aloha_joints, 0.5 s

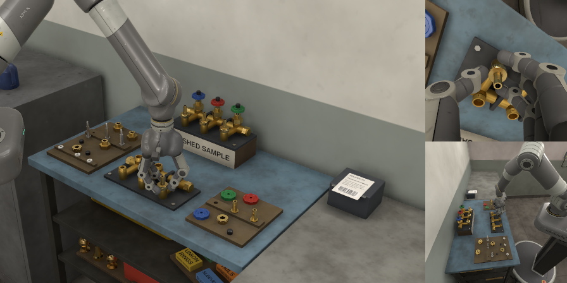R joints -44 46 -47 119 42 47 152, 523 40 60, 0 0 -100, -92 40 0, 29, tips 0 -24 176, 30 10 175, 0 28 180, -30 10 175. Torso joints 809. Base. Camera 324 -1283 917, 22 85 -48, 97 -24 2
[-0.769, 0.805, -0.814, 2.071, 0.740, 0.813, 2.651, 0.19, 0.000, -0.024, 0.176, 0.030, 0.010, 0.175, 0.000, 0.028, 0.180, -0.030, 0.010, 0.175, 0.809, 0.000, 0.000, 0.000]

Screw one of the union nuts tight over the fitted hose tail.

[-0.587, 0.685, -0.582, 2.075, 0.512, 0.672, 1.878, 0.25, 0.000, -0.032, 0.176, 0.030, 0.028, 0.177, 0.000, 0.029, 0.178, -0.030, 0.029, 0.177, 0.809, 0.000, 0.000, 0.000]
